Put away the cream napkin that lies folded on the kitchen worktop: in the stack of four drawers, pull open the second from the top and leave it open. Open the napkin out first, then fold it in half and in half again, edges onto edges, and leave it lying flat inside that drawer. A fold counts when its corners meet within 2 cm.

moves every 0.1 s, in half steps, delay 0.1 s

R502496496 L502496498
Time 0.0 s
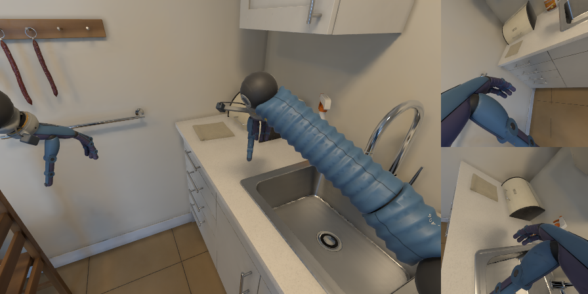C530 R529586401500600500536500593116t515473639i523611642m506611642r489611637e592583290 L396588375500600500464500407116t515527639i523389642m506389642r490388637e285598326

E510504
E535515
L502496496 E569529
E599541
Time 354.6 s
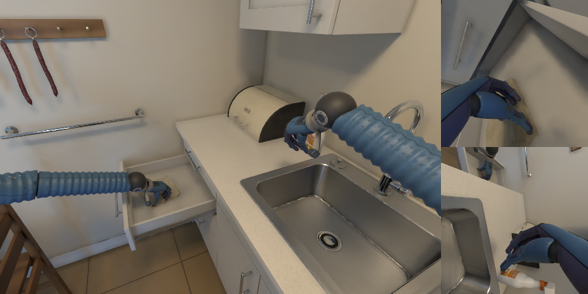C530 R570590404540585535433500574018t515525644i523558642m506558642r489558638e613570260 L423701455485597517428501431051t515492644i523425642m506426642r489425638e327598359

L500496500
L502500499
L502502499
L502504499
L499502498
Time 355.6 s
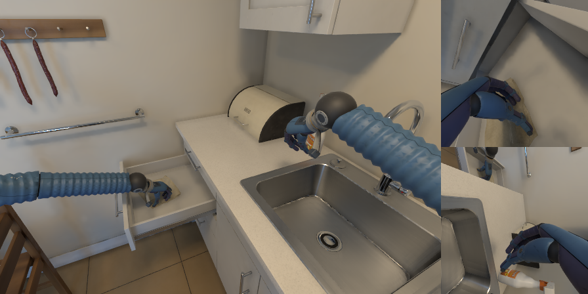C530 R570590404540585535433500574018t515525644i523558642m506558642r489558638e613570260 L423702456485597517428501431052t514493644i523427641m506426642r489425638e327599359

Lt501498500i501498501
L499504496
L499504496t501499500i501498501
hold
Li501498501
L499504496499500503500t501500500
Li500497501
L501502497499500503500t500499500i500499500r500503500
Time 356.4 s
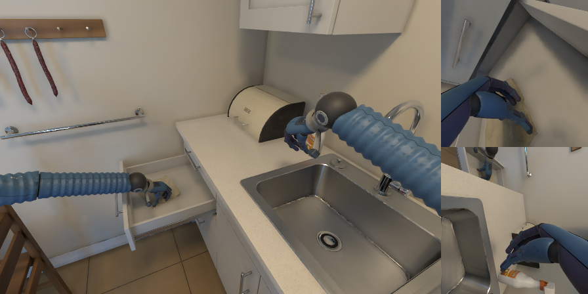C530 R570590404540585535433500574018t515525644i523558642m506558642r489558638e613570260 L423702456485597517428501431050t515491644i523426642m506426642r489425638e327599359

Lt500495501i500502500m500501500r500506500
L499504498t500491501i500504499m500502499
Lt500489501i500506499m500503499
L499502496t501490501m500503500r500502500
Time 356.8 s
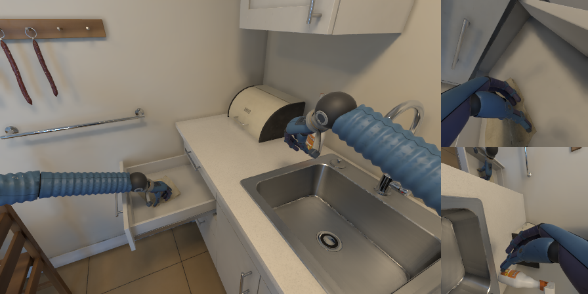C530 R570590404540585535433500574018t515525644i523558642m506558642r489558638e613570260 L423702456484597517428500431044t514487644i523429641m506427641r489430637e328599359

Lt501491501i500505500m500504500r500503500
Lt501491501i500505500m500504500r500504500
L501504496m500504500r500504500
Lt502492500i500504500m500504500r500504500
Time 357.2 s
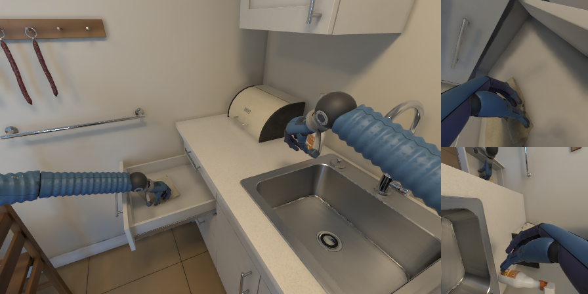C530 R570590404540585535433500574018t515525644i523558642m506558642r489558638e613570260 L423702456484597516428500431030t513479645i523436641m506432641r489434637e328598359

Lt502492500i500503500m500504500r500504500
L501502497500500500500t502492500i500504500m500504500r500504500
L501502497498500501500t502492500i499504500m500504500r500504500
Lt502493500i499505500m500504500r500504500
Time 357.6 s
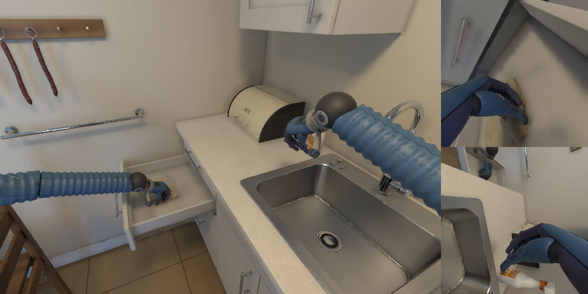C530 R570590404540585535433500574018t515525644i523558642m506558642r489558638e613570260 L423702456484597516428499431020t514473645i523440641m506437641r489439637e328598359

L501504497499500503500t501493500i500505500m500504500r500504500
L501504497499500503500t501493500m500504500r500504500
L501502497497500503500t501492500i500505499m500504500r500503500
Lr500503500
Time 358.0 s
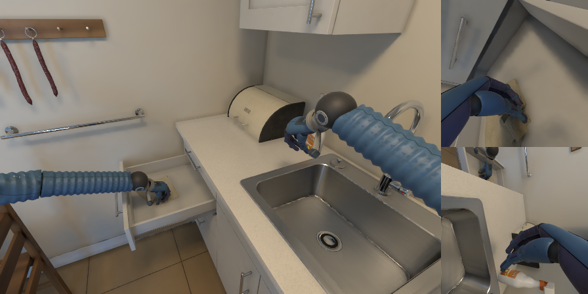C530 R570590404540585535433500574018t515525644i523558642m506558642r489558638e613570260 L423702456482597515428498431012t514470645i523444641m506442641r489444638e329598360

L501504497497500503500t502493499i500504499m500503499r500503500
Lt502493500r500503500
L501502497499500503500t501493500i500504500m500503500
L499502498499500503500t501493500m500503500r500503500
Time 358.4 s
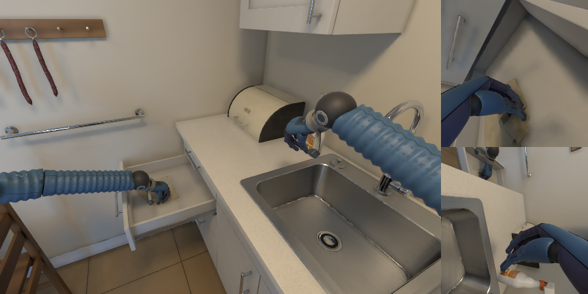C530 R570590404540585535433500574018t515525644i523558642m506558642r489558638e613570260 L423702456481597513428495431006t514466644i523447640m506444641r489448638e330598360

L499502498497500503500
Lt502493499i499503499m500503499
L499504496
Lr500501500
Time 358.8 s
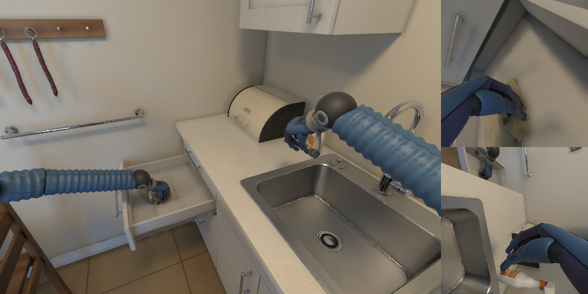C530 R570590404540585535433500574018t515525644i523558642m506558642r489558638e613570260 L423702456479597512428493431004t514466644i522449640m506446641r489450638e331597361

Lt501492500i500504500m500503500
Lr500501500
Lr500501500
Lt502491499
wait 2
Lm500503499r500501500
L497502497i499504499
L497494497t501490499
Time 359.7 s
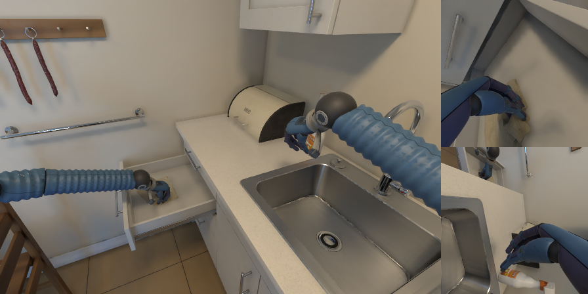C530 R570590404540585535433500574018t515525644i523558642m506558642r489558638e613570260 L423702456480597512428493431003t514467644i523450641m506447642r489452638e331598361

L497488497
L497482499r500501500
L498476501t501490499i499506498m500503499
L498476501
